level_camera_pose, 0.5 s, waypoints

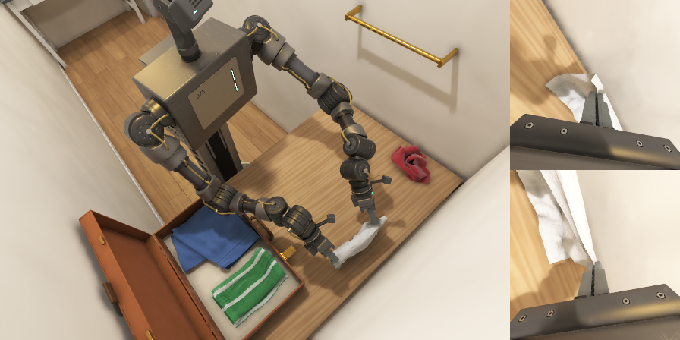R 132 998 193, 56 70 -45, 39 -70 -60, 2. L 291 996 320, 34 71 -62, -22 -58 -78, 2. Base. Camera 1927, -12 87 48, 99 14 0
R533749298556570455539430440002 L573749330534571438478442422002 B500500500

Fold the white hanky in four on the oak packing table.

R522735312560562450534423446001 L561735344539563433474437427000
